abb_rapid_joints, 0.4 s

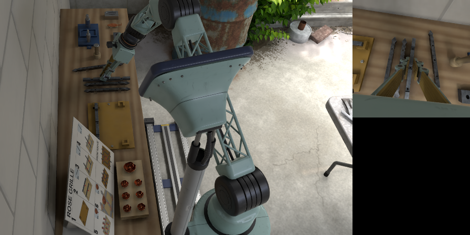R joints -17 55 85 43 40 74, 890 416 772, 1 47 -89, 100 -1 0, 13. Torso joints 31. Base. Camera -533 453 2185, 61 -19 -77, -17 -98 11
MoveAbsJ [-16.8,54.5,84.9,43.4,40.1,73.8], vmax, fine, tool0;
g_MoveTo 13.4;
Set_torso [30.9];
Set_base [0.0,0.0,0.0];

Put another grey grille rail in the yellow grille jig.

MoveAbsJ [-17.0,52.4,86.1,42.3,40.1,76.7], vmax, fine, tool0;
g_MoveTo 0.0;
Set_base [-0.1,0.0,0.0];
